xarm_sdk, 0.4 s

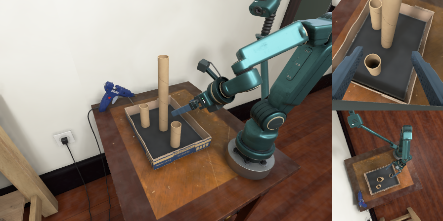R 237 -9 774, 64 -34 -69, -47 -88 0, 80. Camera 156 452 1108, 24 -76 -60, -95 -30 1
arm.set_servo_cartesian([237.3, -9.5, 774.3, -179.7, -46.0, -28.1])
arm.set_gripper_position(849)

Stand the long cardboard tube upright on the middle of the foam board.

finish()
